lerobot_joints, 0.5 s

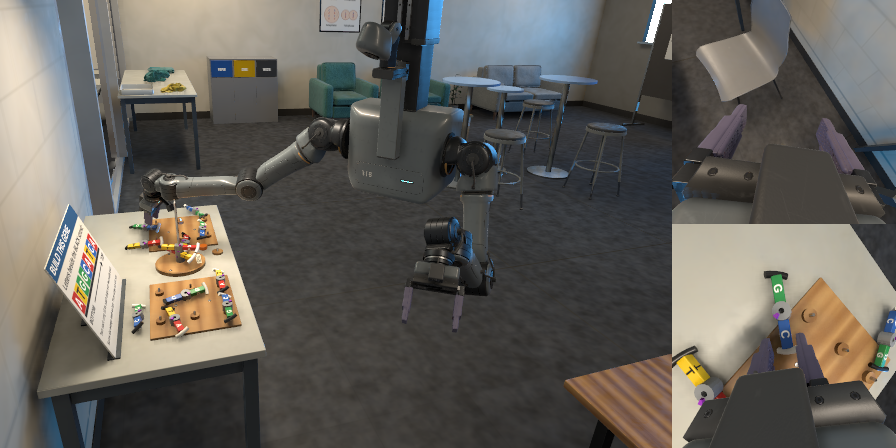R joints 15 47 47 45 26 -75 -8, 212 -923 65, -21 -42 -88, -94 -17 30, 32. L joints 14 12 2 123 -12 -89 26, 573 313 250, 73 18 -65, 24 -97 0, 94. Torso joints 409. Base. Camera 1453 543 854, -81 -43 -40, -48 88 4
{"right_j1.pos": 15.3, "right_j2.pos": 46.8, "right_j3.pos": 46.8, "right_j4.pos": 45.0, "right_j5.pos": 26.0, "right_j6.pos": -74.7, "right_j7.pos": -8.3, "right_grip.pos": 34, "left_j1.pos": 14.1, "left_j2.pos": 11.7, "left_j3.pos": 1.7, "left_j4.pos": 123.0, "left_j5.pos": -11.6, "left_j6.pos": -89.5, "left_j7.pos": 26.0, "left_grip.pos": 100, "t1.pos": 408.8, "forward.pos": 0.0, "left.pos": 0.0, "turn_left.pos": 0.0}

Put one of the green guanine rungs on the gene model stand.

{"right_j1.pos": 18.0, "right_j2.pos": 48.4, "right_j3.pos": 47.3, "right_j4.pos": 37.3, "right_j5.pos": 23.2, "right_j6.pos": -68.9, "right_j7.pos": -6.4, "right_grip.pos": 34, "left_j1.pos": 14.1, "left_j2.pos": 11.7, "left_j3.pos": 1.7, "left_j4.pos": 123.0, "left_j5.pos": -11.6, "left_j6.pos": -89.5, "left_j7.pos": 26.0, "left_grip.pos": 100, "t1.pos": 408.8, "forward.pos": 0.1, "left.pos": 0.2, "turn_left.pos": 0.0}
